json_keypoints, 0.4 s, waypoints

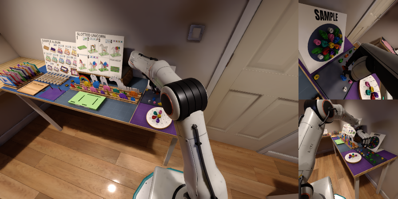R 635 271 66, 0 1 -100, 32 -95 -1, 7, tips 21 46 177, 22 84 179, 9 63 96, -14 58 86, -31 58 77. Camera 20 178 611, 68 17 -71, 25 -97 0
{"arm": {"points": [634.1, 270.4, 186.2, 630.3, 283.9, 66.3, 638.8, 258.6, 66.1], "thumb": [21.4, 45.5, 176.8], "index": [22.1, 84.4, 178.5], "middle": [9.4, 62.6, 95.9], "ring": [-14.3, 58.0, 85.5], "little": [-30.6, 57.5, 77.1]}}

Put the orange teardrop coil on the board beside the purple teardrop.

{"arm": {"points": [524.5, 225.8, 186.3, 517.5, 233.5, 66.4, 531.4, 219.1, 66.3], "thumb": [22.3, 51.2, 175.6], "index": [23.2, 79.3, 177.5], "middle": [9.4, 62.5, 95.6], "ring": [-14.6, 58.3, 85.4], "little": [-29.9, 57.5, 76.9]}}
